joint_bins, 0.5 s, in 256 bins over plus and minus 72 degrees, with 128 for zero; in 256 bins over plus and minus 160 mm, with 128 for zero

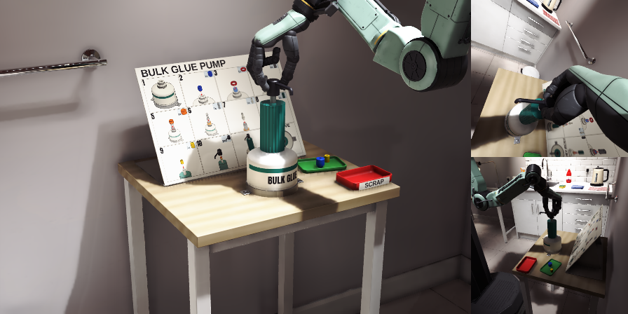R joints 1 10 110 32 -98 -50, 549 110 257, 0 0 -100, 50 87 0, 19, tips 19 37 148, 31 77 150, 8 75 149, -13 49 75. Torso joints 768. Camera -647 963 607, 80 -50 -34, -53 -85 -1

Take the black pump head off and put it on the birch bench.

128 129 131 128 125 130 7 129 135 124 128 125 127 128 124 126 128 129 124 128
